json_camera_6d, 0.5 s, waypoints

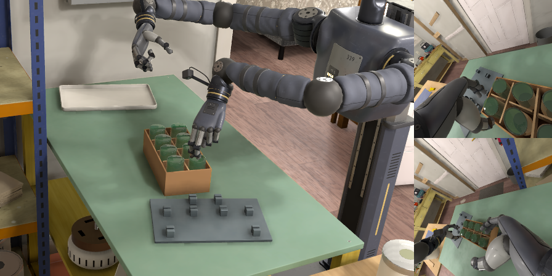R -145 -239 1957, 68 63 -38, -73 62 -27, 64, tips 15 7 125, 24 86 126, 7 86 125, -10 40 66, -21 39 59. L -20 29 1773, -11 88 46, 33 -40 85, 54, tips 15 -11 124, 24 -80 126, 6 -80 125, -10 -42 57, -22 -41 53. Base. Camera 1771, 9 -88 -46
{"right": {"position": [-0.145, -0.239, 1.957], "rotation": [-0.066, -0.464, -0.883, -0.732, 0.624, -0.273], "gripper": 0.064, "thumb": [0.015, 0.007, 0.125], "index": [0.024, 0.086, 0.126], "middle": [0.007, 0.086, 0.125], "ring": [-0.010, 0.040, 0.066], "little": [-0.021, 0.039, 0.059]}, "left": {"position": [-0.020, 0.029, 1.773], "rotation": [-0.937, -0.244, 0.249, 0.332, -0.402, 0.853], "gripper": 0.054, "thumb": [0.015, -0.011, 0.124], "index": [0.024, -0.080, 0.126], "middle": [0.006, -0.080, 0.125], "ring": [-0.010, -0.042, 0.057], "little": [-0.022, -0.041, 0.053]}, "base": [0.000, 0.000, 0.000]}

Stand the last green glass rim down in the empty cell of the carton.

{"right": {"position": [-0.145, -0.239, 1.957], "rotation": [-0.066, -0.459, -0.886, -0.736, 0.622, -0.268], "gripper": 0.064, "thumb": [0.015, 0.007, 0.125], "index": [0.024, 0.086, 0.126], "middle": [0.007, 0.086, 0.125], "ring": [-0.010, 0.041, 0.065], "little": [-0.021, 0.039, 0.059]}, "left": {"position": [0.017, -0.036, 1.760], "rotation": [-0.937, -0.246, 0.249, 0.332, -0.403, 0.853], "gripper": 0.057, "thumb": [0.015, -0.011, 0.124], "index": [0.024, -0.082, 0.126], "middle": [0.006, -0.082, 0.125], "ring": [-0.010, -0.041, 0.064], "little": [-0.022, -0.040, 0.058]}, "base": [0.000, 0.000, 0.001]}
